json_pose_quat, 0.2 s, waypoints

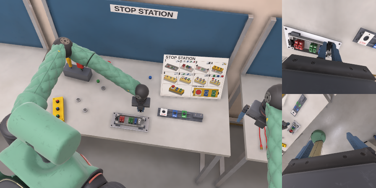R 604 -534 650, 0 0 -100, 0 -100 0, 110. L 671 38 83, 0 0 -100, 53 -85 0, 17. Base. Camera 1 -429 1525, 45 31 -84, 59 -80 2
{"right": {"position": [0.604, -0.534, 0.650], "rotation": [0.001, -1.000, 0.000, 0.001], "gripper": 0.110}, "left": {"position": [0.671, 0.038, 0.083], "rotation": [0.002, -0.962, -0.274, 0.001], "gripper": 0.017}, "base": [0.000, 0.000, 0.000]}

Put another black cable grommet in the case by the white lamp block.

{"right": {"position": [0.605, -0.534, 0.650], "rotation": [0.000, -1.000, 0.000, 0.001]}, "left": {"position": [0.643, -0.001, 0.077], "rotation": [0.000, -0.967, -0.255, 0.000], "gripper": 0.009}}
